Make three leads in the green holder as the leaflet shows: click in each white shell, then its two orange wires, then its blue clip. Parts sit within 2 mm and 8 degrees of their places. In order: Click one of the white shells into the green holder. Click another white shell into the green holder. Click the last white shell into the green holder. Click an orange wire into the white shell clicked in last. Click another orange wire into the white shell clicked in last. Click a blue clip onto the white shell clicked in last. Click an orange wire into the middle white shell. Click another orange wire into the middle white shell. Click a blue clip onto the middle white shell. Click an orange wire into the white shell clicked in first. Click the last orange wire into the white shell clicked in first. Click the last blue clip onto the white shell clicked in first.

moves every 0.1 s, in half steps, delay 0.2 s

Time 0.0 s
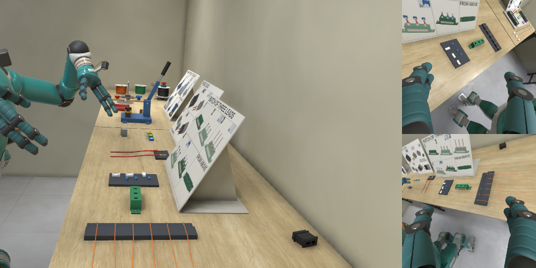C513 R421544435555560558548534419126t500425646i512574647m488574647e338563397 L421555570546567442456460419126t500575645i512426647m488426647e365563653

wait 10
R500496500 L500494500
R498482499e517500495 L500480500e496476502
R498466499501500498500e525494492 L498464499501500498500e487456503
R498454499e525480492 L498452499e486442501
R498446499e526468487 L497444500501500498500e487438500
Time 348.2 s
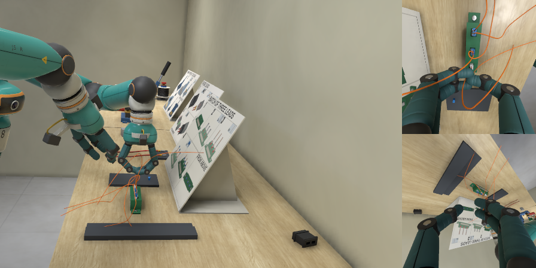C513 R452562451525580555419486557020t500481646i512518646m488518647e405503353 L465591513500600500402500482000t500504629i512499630m488499630e418550569

L503514503t500490493i500509494m500509495e499492507
L502520501t500490493m500509494e501494506
R500502500 L499524502t500489494i500509494e499498507
L497530503i500509494m500509494
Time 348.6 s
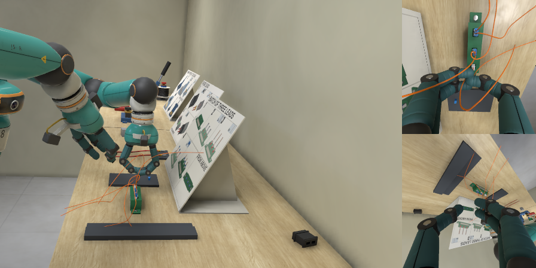C513 R452562451525580555419486557020t500481646i512518646m488518647e404503353 L465592513501600500401501483000t500503627i512500630m488499630e419547570

L497536503i500509495m500509495
L495540503t500490496i500509495m500509495
L495544503
L495546503t500491498
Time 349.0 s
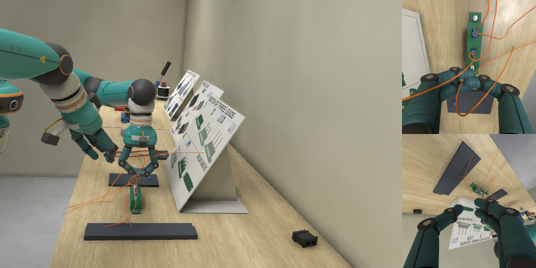C513 R452562451525580555419486557020t500481646i512518646m488518647e404503353 L465593512502600499401502483000t500501624i512501628m488501628e419546571

L496546505m500508497
Lt500494503i500507498
L508526506t500500511
hold
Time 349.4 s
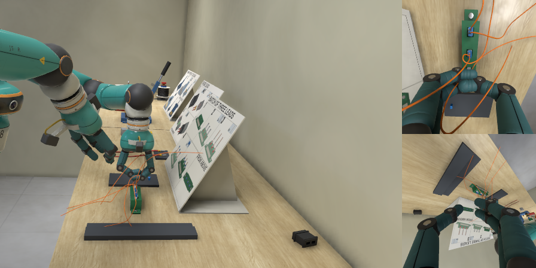C513 R451562451525580555419486557020t500481646i512518646m488518647e405504353 L463596512501600499401501483000t500493613i512505626m488505626e418548571

hold
hold
L508524506
L505526507
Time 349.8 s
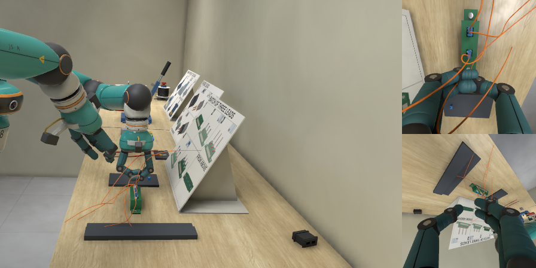C513 R452562451525580555419486557020t500481646i512518646m488518647e404503353 L463596512503600499401502483000t500493613i512506626m488506626e418548572

hold
hold
Lt500502511
Lt500503510i500501499m500501499
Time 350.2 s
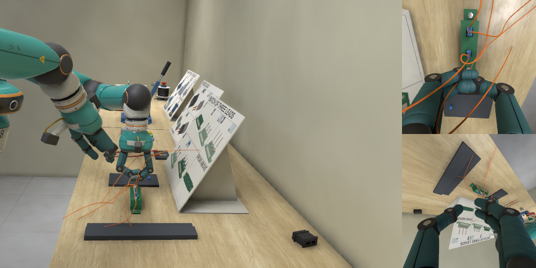C513 R452562451525580555419486557020t500481646i512518646m488518647e404503353 L463596512503600499401503483000t500492612i512506626m488506626e418548572

L508524506t500511513i500492502m500492502
Lt500517514i500483504m500485504
Lt500519515i500482504m500485503
Lt500522517i500482504m500483504
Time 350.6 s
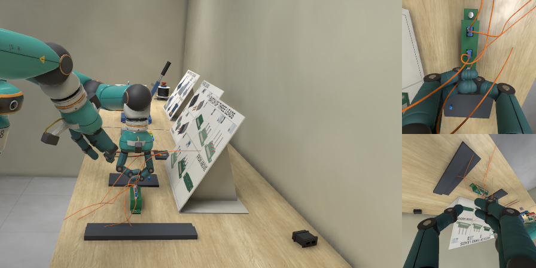C513 R452562451525580555419486557020t500481646i512518646m488518647e404503353 L463596512503600500401503483000t500494612i512504626m488503627e418548572

Lt500523518i500485503m500485502
Lt500512508i500487503m500487502
Lt500502503i500490503m500497501
L498496499t500497500m500503500
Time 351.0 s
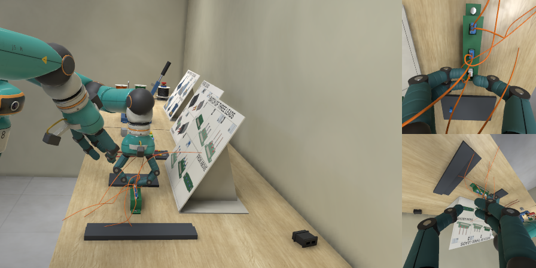C513 R452562451525580555419486557020t500481646i512518646m488518647e404503353 L464599513501600500401501483010t500515628i512488629m488486630e418549571

L501488498t500496499i500496503
L503478500i500498502
L501474498i500500502m500502500
L498472499i500501501
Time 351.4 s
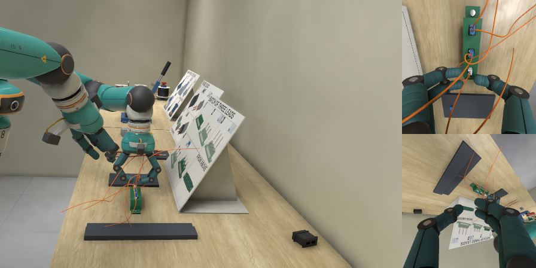C513 R452562451525580555419486557020t500481646i512518646m488518647e404503353 L464597513500600500401500483016t500516630i512481631m488485631e418548571

L500476500i500503500
L500484500i500505499
Li500505498
hold
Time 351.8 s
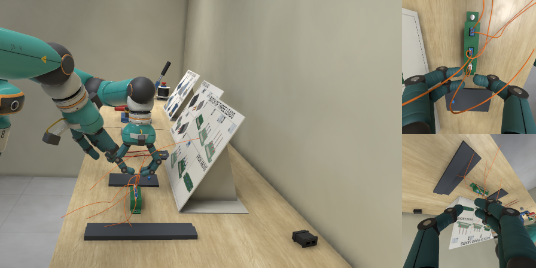C513 R452562451525580555419486557020t500481646i512518646m488518647e404503353 L464591513500600500401500483014t500515630i512482632m488486631e419546571

hold
hold
hold
hold
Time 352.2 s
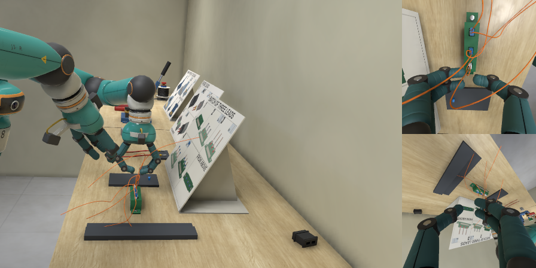C513 R452562451525580555419486557020t500481646i512518646m488518647e404503353 L464590513500600500401500483012t500515630i512486631m488486631e420545571

Lt500496500i500505500m500505500
hold
Lt500496500i500505500m500505500
Lt500496500i500505500m500505500
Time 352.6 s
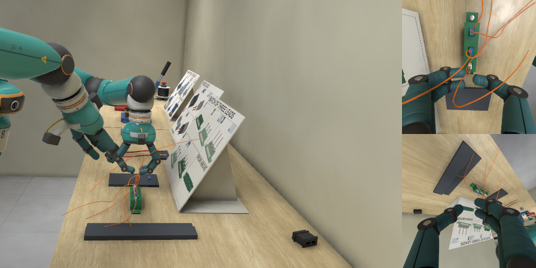C513 R452562451525580555419486557020t500481646i512518646m488518647e404503353 L464590513500600500401500483009t500513630i512488631m488488631e420545571

Lt500496500i500505500m500505500
Lt500496500i500505500m500505500
Lt500496500i500505500m500505500
Lt500495500i500505500m500505500
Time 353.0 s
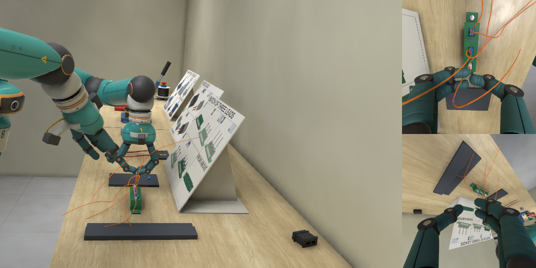C513 R452562451525580555419486557020t500481646i512518646m488518647e404503353 L464591513500600500401500483000t500509630i512494631m488494631e420545571

Li500504500
Lt500495499m500504499
Lt500494495i500506496m500506496
Lt500489491i500510493m500510493
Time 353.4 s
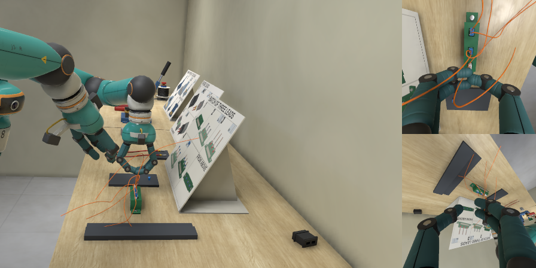C513 R452562451525580555419486557020t500481646i512518646m488518647e404503353 L464591513500600500401500483000t500505631i512497632m488497632e420545571

Lt500486488i500513491m500513491
hold
Lt500488491
L503500500
hold
L506500499
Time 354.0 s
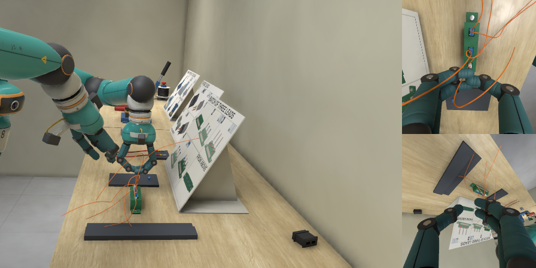C513 R452562451525580555419486557020t500481646i512518646m488518647e404503353 L464591513500600500401500483000t500503628i512500630m488500630e420545571

L507502501
L507502501
L507502501
L506504499
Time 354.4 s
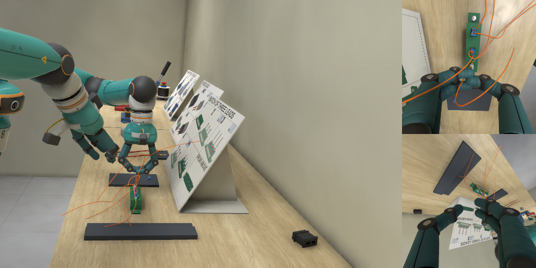C513 R452562451525580555419486557020t500481646i512518646m488518647e404503353 L465591513500600500401500483000t500503628i512500630m488500630e420545571

L503510500
L500514500
L500518500
L500522500t500489493
